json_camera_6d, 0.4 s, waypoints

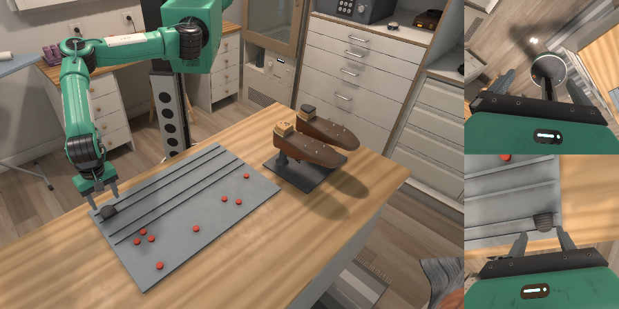R -398 142 947, 0 75 66, -74 44 -51, 61. L 233 -698 1457, 0 76 65, -12 65 -75, 110. Base. Camera 797, 0 -76 -65
{"right": {"position": [-0.398, 0.142, 0.947], "rotation": [0.675, 0.489, -0.552, -0.738, 0.444, -0.509], "gripper": 0.061}, "left": {"position": [0.233, -0.698, 1.457], "rotation": [0.993, 0.077, -0.094, -0.121, 0.650, -0.750], "gripper": 0.110}, "base": [0.000, 0.000, 0.000]}

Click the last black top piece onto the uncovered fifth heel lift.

{"right": {"position": [-0.402, 0.173, 0.968], "rotation": [0.670, 0.481, -0.566, -0.743, 0.436, -0.508], "gripper": 0.061}, "left": {"position": [0.233, -0.698, 1.457], "rotation": [0.993, 0.078, -0.093, -0.121, 0.650, -0.750], "gripper": 0.110}, "base": [0.000, 0.000, 0.000]}
